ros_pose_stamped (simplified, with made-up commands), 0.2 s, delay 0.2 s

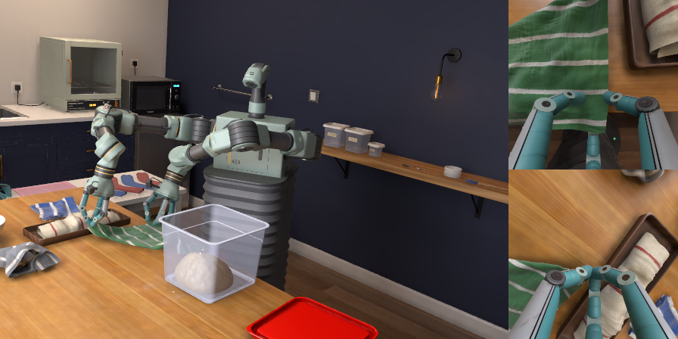R 578 -364 960, 23 -13 -96, -32 -95 5, 0, tips 0 -9 146, 4 1 143, -6 6 145. L 385 -237 919, 38 -21 -90, -2 -98 21, 33, tips 0 25 145, 18 -11 145, -23 -13 145. Base. Camera 1930 513 1579, -93 -25 -25, -28 96 9
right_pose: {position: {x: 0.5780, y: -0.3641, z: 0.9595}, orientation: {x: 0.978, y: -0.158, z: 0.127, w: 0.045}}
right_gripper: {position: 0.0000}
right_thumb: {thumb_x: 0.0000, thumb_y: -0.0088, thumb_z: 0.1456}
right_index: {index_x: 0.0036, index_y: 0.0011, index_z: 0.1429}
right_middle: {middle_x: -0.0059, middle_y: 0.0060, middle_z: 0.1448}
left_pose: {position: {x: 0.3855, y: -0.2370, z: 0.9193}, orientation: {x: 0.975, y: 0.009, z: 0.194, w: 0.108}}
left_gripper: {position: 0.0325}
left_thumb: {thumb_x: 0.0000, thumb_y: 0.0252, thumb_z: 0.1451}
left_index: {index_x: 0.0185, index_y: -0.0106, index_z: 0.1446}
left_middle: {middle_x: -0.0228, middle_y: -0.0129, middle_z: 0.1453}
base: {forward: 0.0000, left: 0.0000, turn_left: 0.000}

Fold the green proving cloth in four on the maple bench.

right_pose: {position: {x: 0.5780, y: -0.3644, z: 0.9595}, orientation: {x: 0.978, y: -0.158, z: 0.127, w: 0.045}}
right_thumb: {thumb_x: 0.0000, thumb_y: 0.0002, thumb_z: 0.1406}
right_index: {index_x: -0.0037, index_y: -0.0016, index_z: 0.1389}
right_middle: {middle_x: 0.0033, middle_y: -0.0020, middle_z: 0.1385}
left_pose: {position: {x: 0.3821, y: -0.2355, z: 0.9190}, orientation: {x: 0.981, y: 0.009, z: 0.168, w: 0.094}}
left_gripper: {position: 0.0230}
left_thumb: {thumb_x: 0.0000, thumb_y: 0.0218, thumb_z: 0.1451}
left_index: {index_x: 0.0148, index_y: -0.0086, index_z: 0.1440}
left_middle: {middle_x: -0.0175, middle_y: -0.0098, middle_z: 0.1440}
base: {forward: -0.0001, left: 0.0001, turn_left: 0.000}
